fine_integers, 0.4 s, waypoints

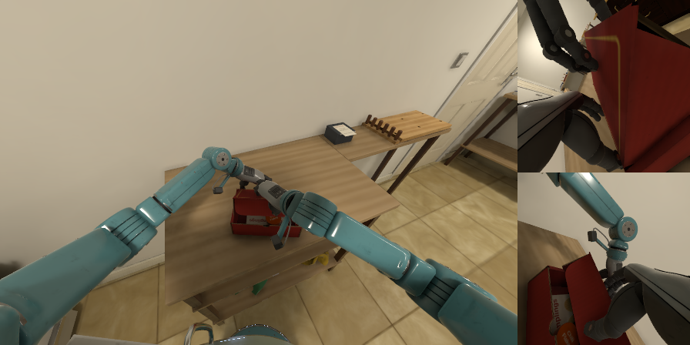R 456 8 140, 35 8 -93, 70 64 32, 62, tips 15 8 124, 21 86 125, 4 85 125. L 572 59 72, 31 0 -95, -9 99 -3, 74, tips 15 -2 125, 21 -91 125, 4 -91 125. Base. Camera 127 7 582, 72 6 -69, 8 -100 0
45609,820,14025,11820,25690,3209,6221,1459,837,12424,2122,8578,12531,415,8539,12496,57173,5880,7172,-1414,28270,-249,7400,1466,-211,12484,2131,-9118,12534,399,-9105,12524,0,0,0

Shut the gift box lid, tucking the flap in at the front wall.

44660,1054,12108,11670,25746,3311,5916,1559,1137,12424,2137,8571,12534,419,8557,12499,57111,5826,7106,-1426,28287,-248,5594,1542,-1501,12475,2105,-8108,12531,399,-8587,12425,-13,28,-2
